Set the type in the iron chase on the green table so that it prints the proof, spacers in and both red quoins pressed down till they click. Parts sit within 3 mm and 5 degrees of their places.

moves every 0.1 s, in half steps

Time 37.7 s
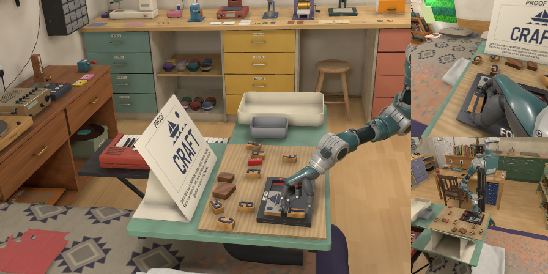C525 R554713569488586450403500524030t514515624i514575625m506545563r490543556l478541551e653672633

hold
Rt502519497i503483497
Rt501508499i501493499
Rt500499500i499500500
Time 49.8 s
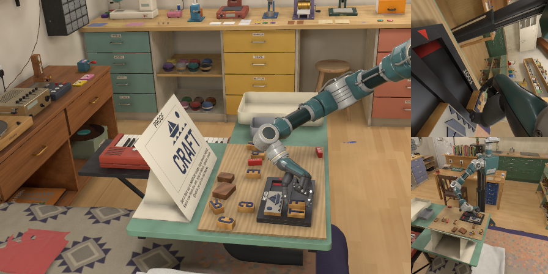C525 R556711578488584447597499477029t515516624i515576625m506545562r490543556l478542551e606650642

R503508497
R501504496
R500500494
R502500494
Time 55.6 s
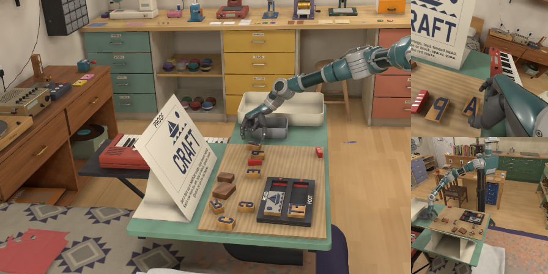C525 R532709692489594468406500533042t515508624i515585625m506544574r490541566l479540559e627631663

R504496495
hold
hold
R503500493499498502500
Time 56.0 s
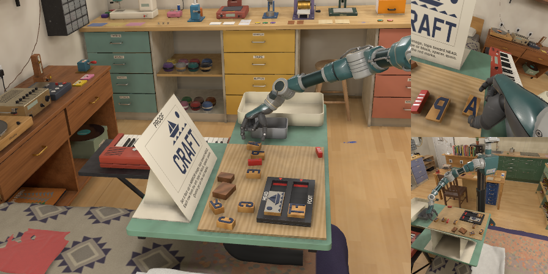C525 R532709692489594468406500533042t515508624i515585625m506544574r490541566l479540559e628631663

R502504488
R505512487500498500500
R505518487
R504522491500498500500
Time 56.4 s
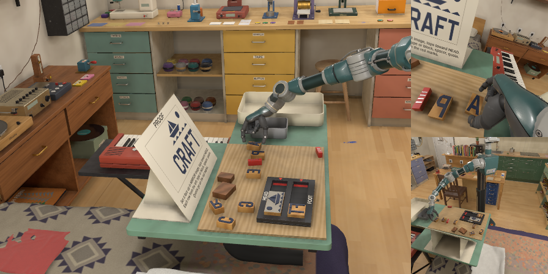C525 R533711690489594467405500532042t515508624i515585625m506544574r490541566l479540559e628633662

R502520494
R502514494
R501506496
hold
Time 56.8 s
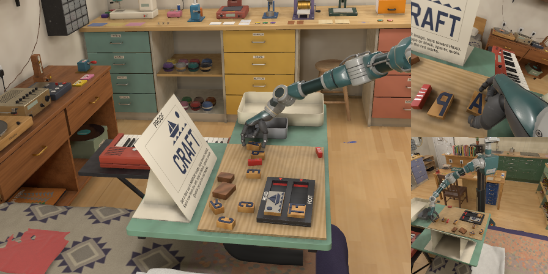C525 R532715690489594467405500531042t515508624i515585625m506544574r490541566l479540559e626637660

hold
R503498497
hold
Rt500503500i500497500
Rt500509500i500492500
Rt500502500i500499500
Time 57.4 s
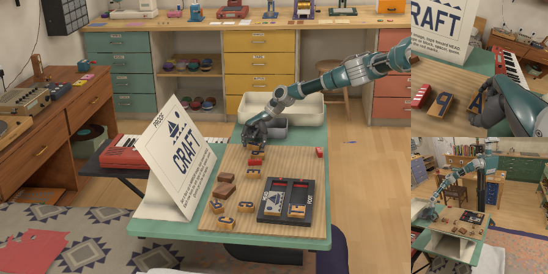C525 R532715690489594467405500531034t515513624i515580625m506544574r490541566l479540559e626637660

Rt500507500i500494500m500500499
Rt500501500i500498500m500499500
Rt500503500i500495500m500500501
Rt500503500i500496500
Rt501512499i501488498m500500498r500500498l500500498
Rt501519497i502482496m500500497r500500497
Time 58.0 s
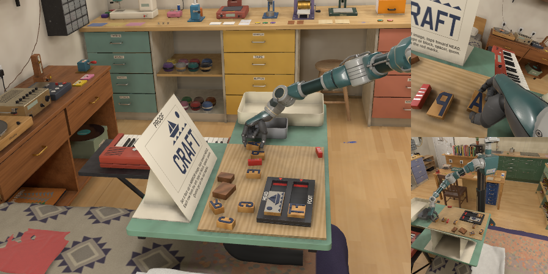C525 R532715690489594467405500531030t515515624i515576625m506544573r490541564l479540558e626637660

Rt501520496i502481496m500500497r500500497l501500497
Rt501522496i502480496m500500497r500500497
Rm500500497r500500497l501501498
Rm500500497r500500497l500500498
Rt502521496m500500497r500500497l500500498
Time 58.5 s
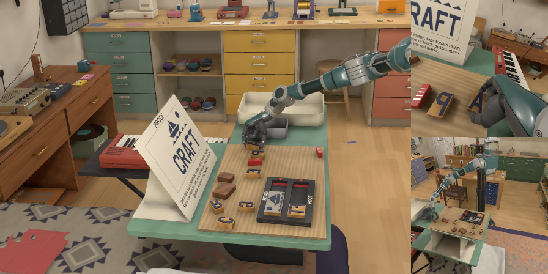C525 R532715690489594467405500531029t515516624i515576625m506544569r490541560l479540555e626637660

hold
R504494495m500500497r500501497l500501498
R503484497
R503472497m500500497l500501498
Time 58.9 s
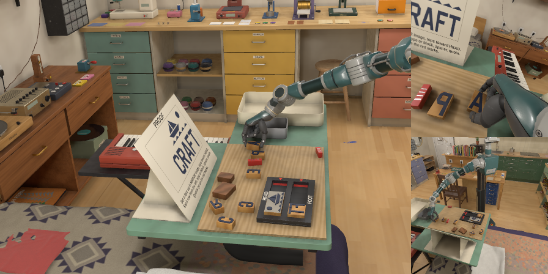C525 R532714690489594467405500531029t515516624i515576625m506544565r490541557l479541552e627636661

R504456495
R508446486m500501498r500501499l500501499
R515448456
R522460423500498500500e549462523
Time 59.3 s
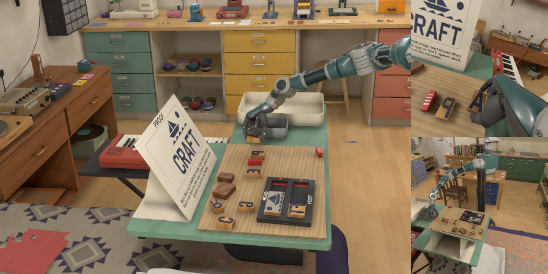C525 R533705686489594467405500531029t515516624i515576625m506545563r490542556l478542551e633627666

R528478395e557486514
R529488382500498500500e554508504
R530496374500496500500e549528495
R528498372498496499500e552558482
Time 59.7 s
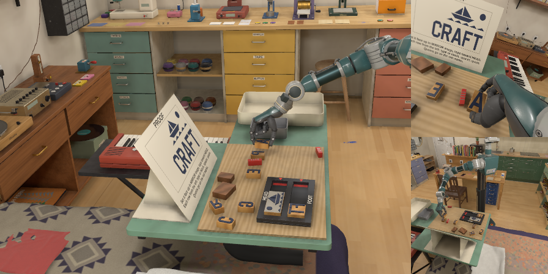C525 R540703662490594468404500529029t515516624i515576625m506545563r490542556l478542551e645626668

R530500372498496499500e555594463
R530500372498496499500e551610447
R530500374500496500500e535590449
R528500373500496500500
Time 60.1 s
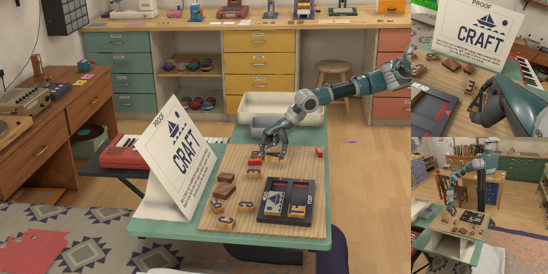C525 R546702636490594467404500527029t515516624i515576625m506545563r490542556l478542551e656646658

R529500376501496498500
R529500376499496497500
R530498374498496499500
R532498375500494500500
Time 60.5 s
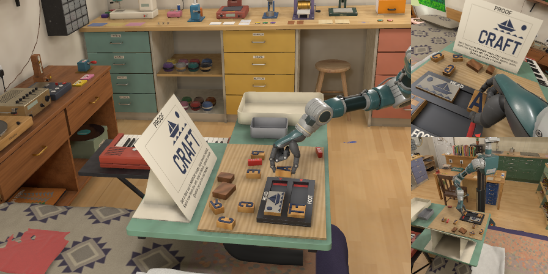C525 R552702610491594467403500525029t515516624i515576625m506545563r490542556l478542551e659656650

R530500379
R527502386500496500500
R521512412498496499500
R514522441
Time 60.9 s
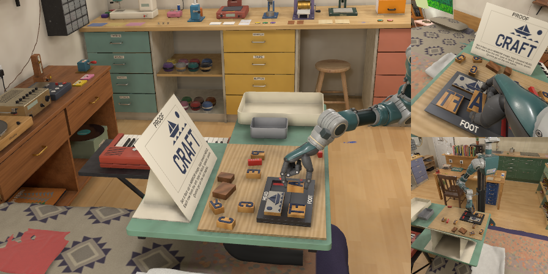C525 R557703588492594467403500523029t515516624i515576625m506545563r490542556l478542551e658667639

R509526471
R504524491e501502496
R503514499
hold
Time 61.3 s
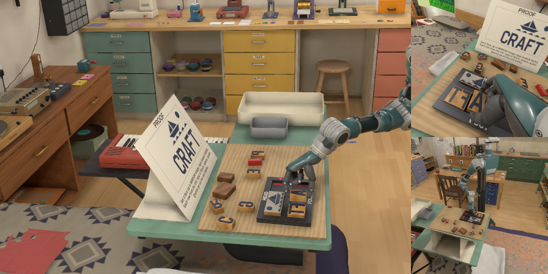C525 R558708585492594466403500522029t515516624i515576625m506545563r490542556l478542551e659668637

R503500499
hold
hold
R500504500
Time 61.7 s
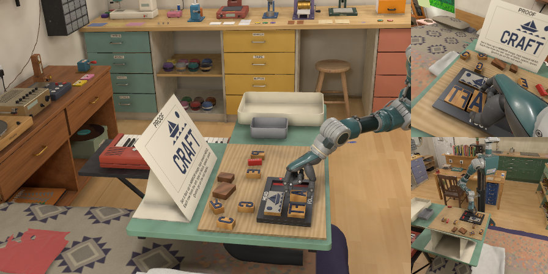C525 R558708585492594466403500522029t515516624i515576625m506545563r490542556l478542551e659668637

R498508499
R499510497
R499510497
R501510498
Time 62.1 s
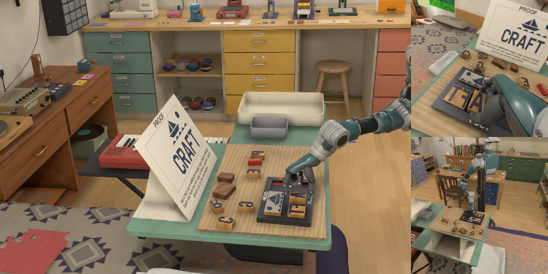C525 R558710585492594466403500522029t515516624i515576625m506545563r490542556l478542551e659669636

R501508498
R501508496
R501508496
R501508496
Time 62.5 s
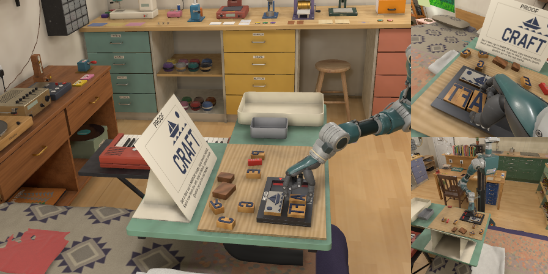C525 R558712584492594466403500522029t515516624i515576625m506545563r490542556l478542551e659669635

R500504494
R501502492
R500504494
hold
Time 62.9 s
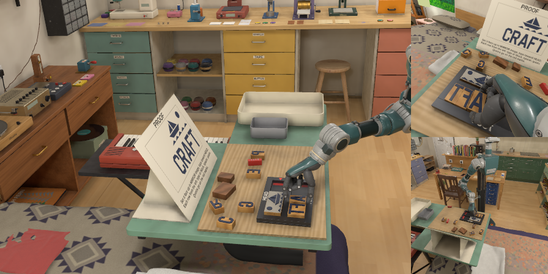C525 R557713584492594466403500522029t515516624i515576625m506545563r490542556l478542551e659670635

hold
R501500498500500500500
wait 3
Rt500519497i502482497r499501500
Rt500509499i501492499
Rt500499500i500501500r500499500
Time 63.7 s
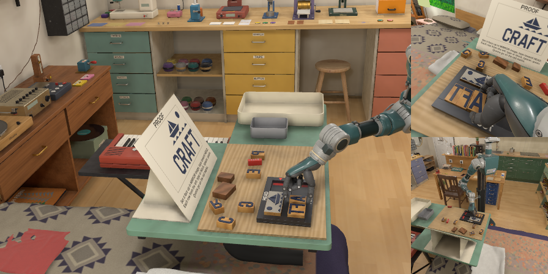C525 R557713584492594466403499522030t515516624i515576625m506545563r490543556l478542551e659670635

Rr501499500
Rt501499500i500501500
Rt500498500i500502500
Rt500497500i500504500
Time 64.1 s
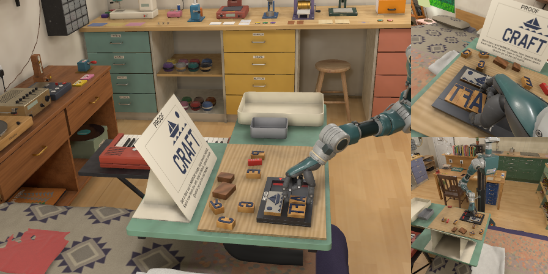C525 R557713583492594466403499522033t515513624i515578625m506545563r491542556l478542551e659670635

Rt500497500i500505500
hold
Ri500503500
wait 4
Ri499500500
R498502499
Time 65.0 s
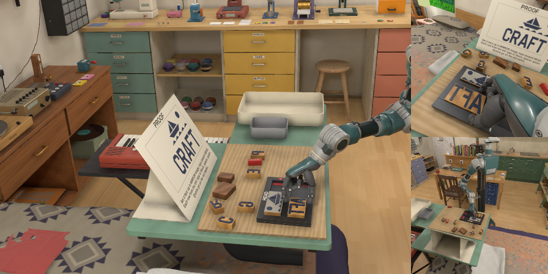C525 R557713583492594466403500522039t515510624i515583625m506545563r491542556l478542551e659670635

Rt500501500
hold
R503502499501502498500
Ri500501500
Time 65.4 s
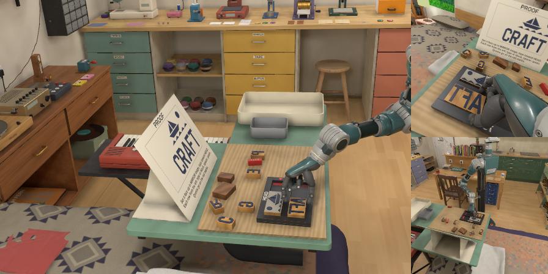C525 R557713584492594467403500523038t515511624i515582625m506545563r491542556l478542551e659670634

R501500498t500497500i500504500m500499504r500499502l500499501
R501492498i500505500m500498507r499499506l501498505
R499482497500498500500t500498500m500498507r499499505l500499504
R494466500503492499500i500505500m500500506l501498504
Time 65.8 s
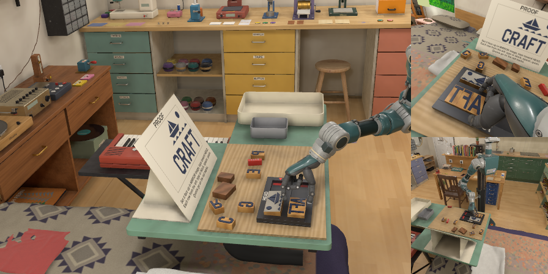C525 R557710583492594467402500522040t515508624i515584625m506543570r490541561l478540555e658670635

R483460500507482498500m500501505r500500502l501498503
R462468498515466499500i500502500r500500502l501499503
R446482496522448500500i500498500r500500502
R435492496527436502500r500500502
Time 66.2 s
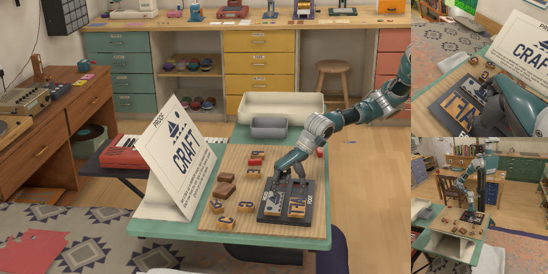C525 R548705584501598478400500493042t515508624i515586625m506544574r490540564l479539558e643663644

R431496497528432506500r500500502l500500501
R431498495528430511500r500500502l500500501
R433498495527428515500
R433498495525428518500
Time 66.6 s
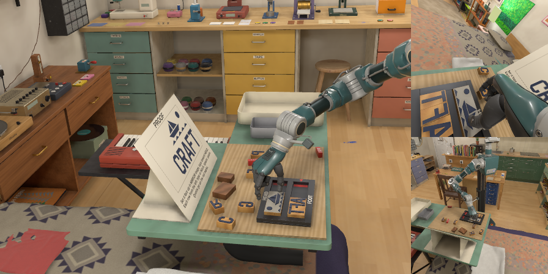C525 R533705584500600500417500445041t515508624i515586625m506544574r490540566l479539559e618647651

R432498497522430521500
R434498498518430524500
R436500499515428527500
R438500499514428531500
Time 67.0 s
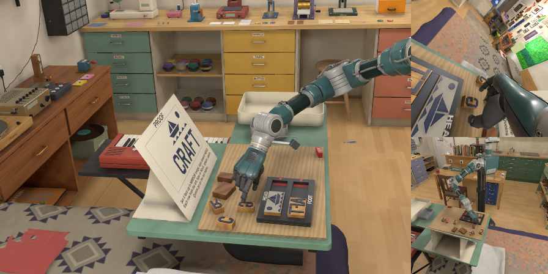C525 R518705585481598510455500411041t515508624i515586625m506544574r490540566l479539559e604639648

R437500501511430532500
R439500502507430533500
R439500502503430531500
R438500504500432532500
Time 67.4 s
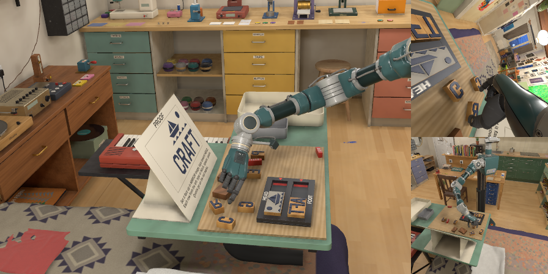C525 R504705586459591498504500400041t515508624i515586625m506544574r490540566l479539559e597645637

R441502503497436531500
R454508502495450524500
R472514500498466516500
R489518500501482509500
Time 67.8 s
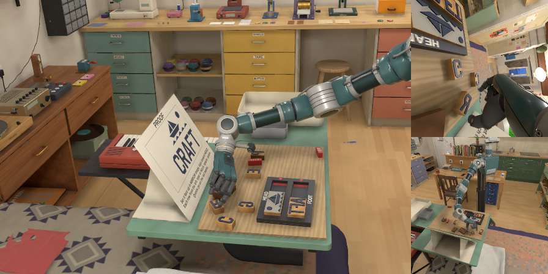C525 R494707586450584480536500407041t515508624i515586625m506544574r490540566l479539559e586647622

R500518500
R506510502
hold
hold
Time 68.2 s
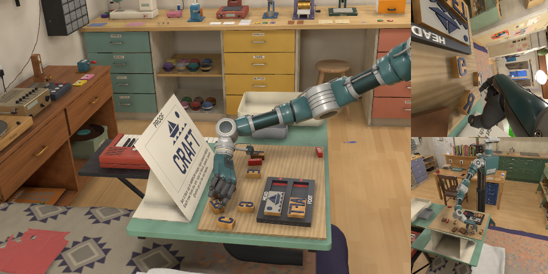C525 R494710587449584480537500407041t515508624i515586625m506544574r490540566l479539559e585647619

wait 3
R504496500
R506494500
hold
hold
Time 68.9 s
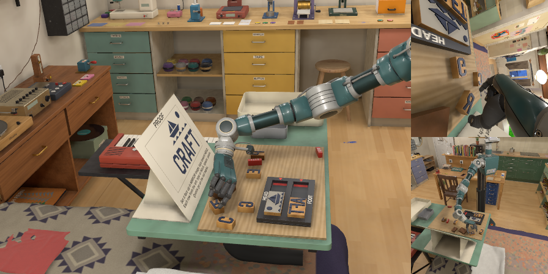C525 R494709587449584480536500407041t515508624i515586625m506544574r490540566l479539559e585647620

hold
R506502502
R507506505
R507512505
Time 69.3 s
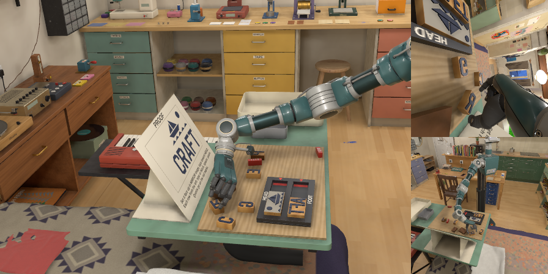C525 R494710588449584480536500407041t515508624i515586625m506544574r490540566l479539559e585647619

R507518505
R506520502
R504518500
R505512498
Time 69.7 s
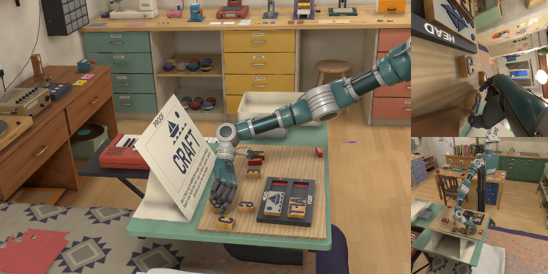C525 R495715588449584480536500407041t515508624i515586625m506544574r490540566l479539559e584648617

R505508498
hold
hold
hold
Rt500505500i500494500
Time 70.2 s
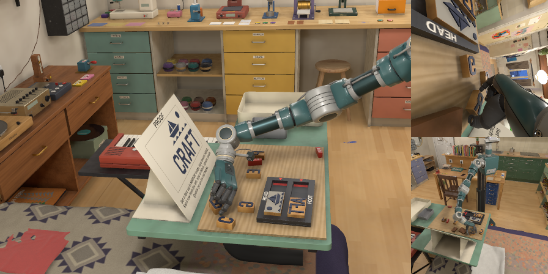C525 R495716588449584480537500407041t515508624i515585625m506544574r490540566l479539559e584648616

Rt500511500i500488500
Rt500501500i500499500
Rt500506500i501494500m500500499r500500499
Rt501513498i502487498m500500497r500500497l500501498
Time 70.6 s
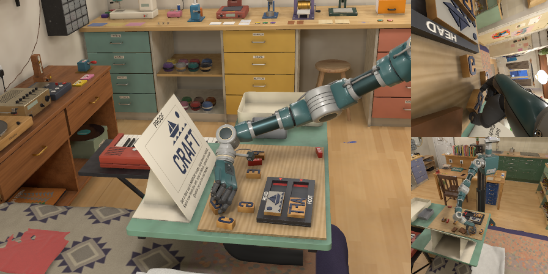C525 R495716588449584480536500407031t515515624i515578625m506544573r490540565l479539559e584648616

Rt501521496i502479496l501500497
Rm500500497r500500497l501501497
Rt501521496i502480496m500500497r500500497l501501498
Rm500500497r500500497l500500498
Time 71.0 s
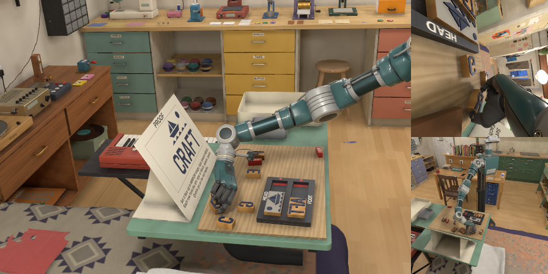C525 R495716588449584480536500407029t515517624i515577625m506544569r490540561l479540555e584648616

Rm500500497r500500497l500500498
Rm500500497l500500498
Rm500500497r500501497l500501498
hold
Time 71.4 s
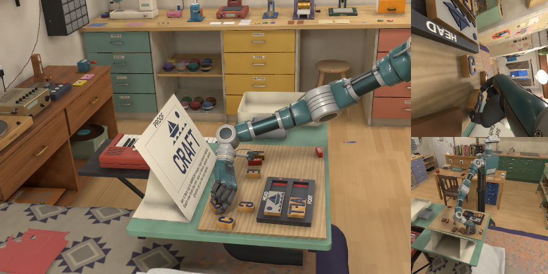C525 R495716588449584480536500407029t515517624i515577625m506544565r490541558l479540553e584648616

R504492500t502520496m500501497r500501498l500501498
R504480500
R506466500
R510454502500502500500r499501499l500501499
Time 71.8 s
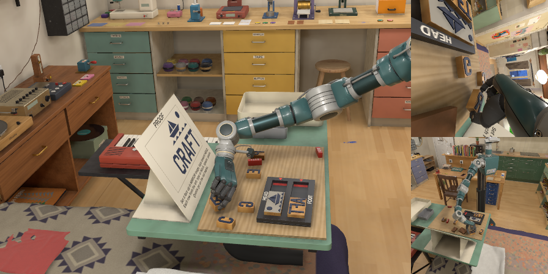C525 R495711588449584481536500407029t515517624i515577625m506545563r490541557l478541551e585648618

R518452505500512500500
R533460504500528500500
R546470503500540500500
R555482502498548499500
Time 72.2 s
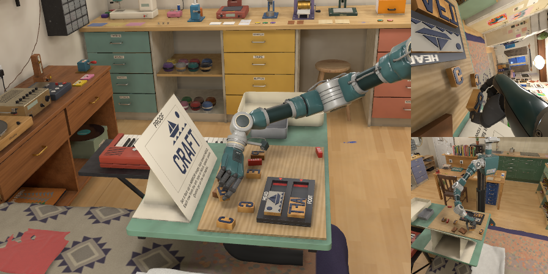C525 R501704589446584493515501401029t515517624i515577625m506545563r490542556l478542551e596648634

R559492504498554499500e561472582
R559498502499554497500e548462570
R557498496499550497500e544480547
R553498495498548499500e549512523
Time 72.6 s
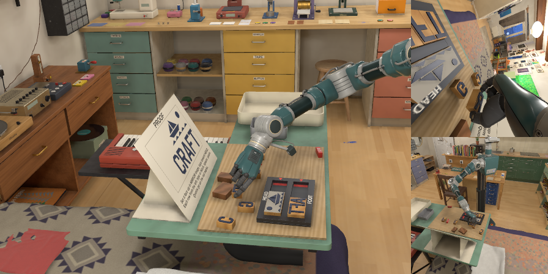C525 R513704589447584512478501402029t515517624i515577625m506545563r490542556l478542551e607642648

R553500495498548499500e561546502
R557500496500554500500e575582478
R560500500501562498500e585602452
R566498502503568499500
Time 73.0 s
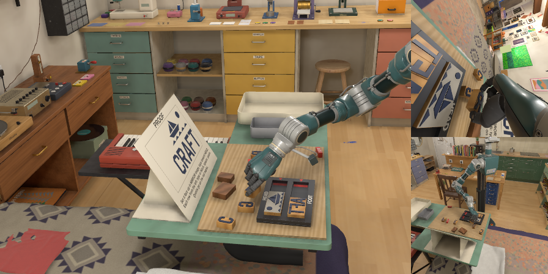C525 R525703590456584531441499419029t515517624i515577625m506545563r490542556l478542551e623657645

R570500502503574499500
R572500502503578499500
R573500500503578497500
R573500500503578497500
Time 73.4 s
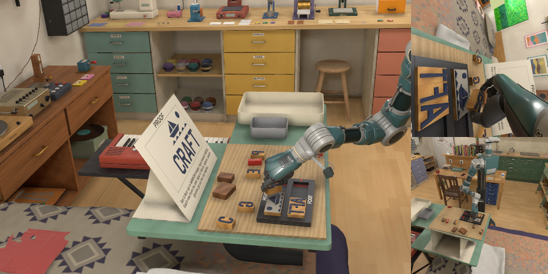C525 R541703591479584550407499462029t515517624i515577625m506545563r490542556l478542551e639676625

R571500500503578497500
R571502500501574496500e519532413
R566502500501570496500e507522432
R553510501503556497500e497512458
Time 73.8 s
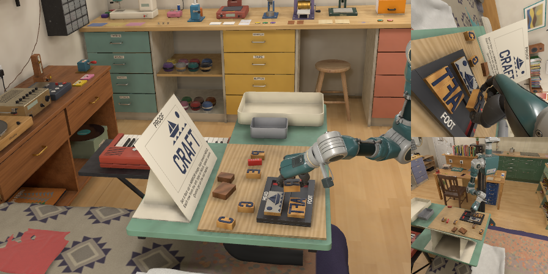C525 R556703593507584553401499514029t515517624i515577625m506545563r490542556l478542551e645683607

R537522497503538497500e491502484
R520526497501520496500e491498501
R509524499501508498500
R505516498501502498500
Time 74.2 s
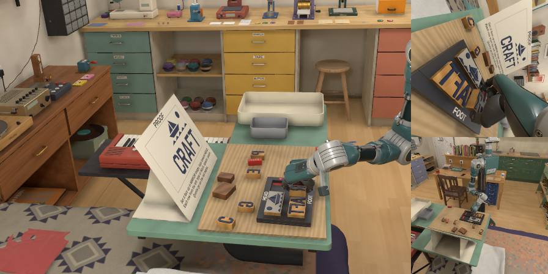C525 R559709593514584553404500527029t515517624i515577625m506545563r490542556l478542551e644683605

R503508497
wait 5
R503500499
hold
hold
hold
R503500499
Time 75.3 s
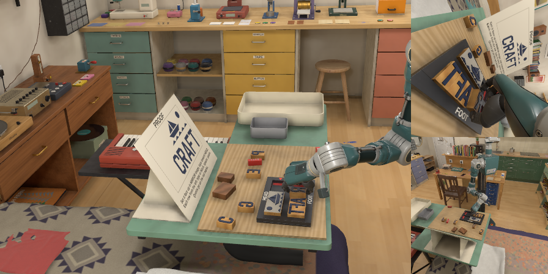C525 R559709592515584553404500527029t515517624i515577625m506545563r490542556l478542551e644683605

R504504500500498500500
R506506500
R504506500
R503506499
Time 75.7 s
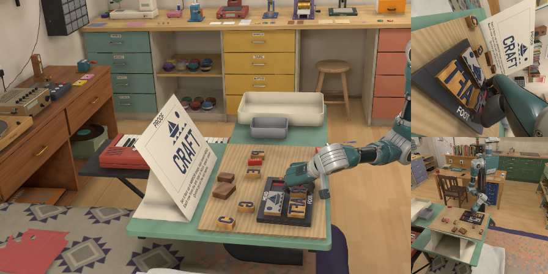C525 R560711593515584553403500526029t515517624i515577625m506545563r490542556l478542551e645683605

R503508497
R501506496
R500502494
R500500494
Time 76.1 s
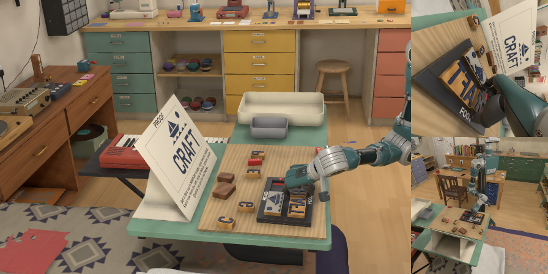C525 R559712592515584553403500526029t515517624i515577625m506545563r490542556l478542551e645683605

R502500494
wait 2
Rt502513498i501486498r500501500
Rt500503500i500497500r500501500
Rt500499500i500501500r500499500
R503500499t500499500i500501500r500499500
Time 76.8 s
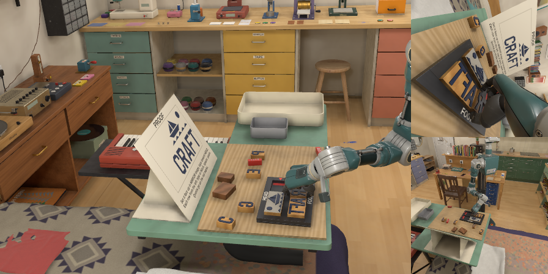C525 R559712591514584553403500526031t514516624i515578625m506545563r490542556l478542551e645684604

Rt501498500i501501500
Rt501498500i501502500
Rt501496500i501504500
Rt500497500
